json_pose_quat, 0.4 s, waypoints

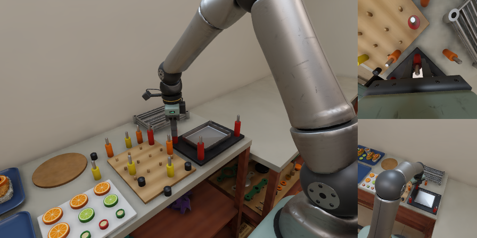R 533 -14 63, 0 0 -100, 76 -64 0, 20. Base. Camera 0 391 471, 69 -55 -47, -65 -76 -5
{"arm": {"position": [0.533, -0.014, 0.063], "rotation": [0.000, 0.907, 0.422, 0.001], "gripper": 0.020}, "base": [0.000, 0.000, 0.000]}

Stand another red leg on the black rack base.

{"arm": {"position": [0.533, -0.015, 0.063], "rotation": [0.001, 0.907, 0.421, 0.002], "gripper": 0.044}}
